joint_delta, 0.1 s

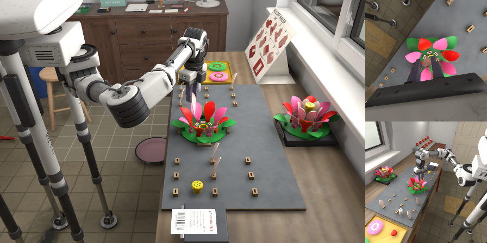R joints 58 99 -74 122 110 -98 -79, 616 38 159, -6 4 -100, 56 83 0, 25. Torso joints 532. Base. Camera 628 -945 733, -4 82 -57, 100 3 -3

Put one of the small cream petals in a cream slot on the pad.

R490471461515458522472497 T502 B500500500
